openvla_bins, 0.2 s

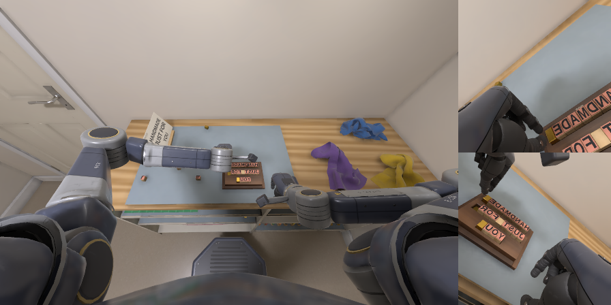R 169 149 573, 0 58 82, -1 -82 58, 16, tips 15 25 124, 15 69 125, 7 44 75, -10 40 66, -21 39 60. L -8 40 690, 1 55 83, 0 83 -55, 0, tips 15 -35 124, 17 -53 126, 6 -44 74, -10 -41 66, -21 -39 60. Base. Head 0 54. Camera 664, 0 -58 -82

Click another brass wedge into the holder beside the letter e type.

128 128 128 128 128 128 43 128 128 128 128 128 128 128 128 128 128 128 128 128 128 128 130 130 130 126 128 128 0 128 125 128 128 128 128 128 128 128 128 128 128 128 128 128 128 128 128 128 128
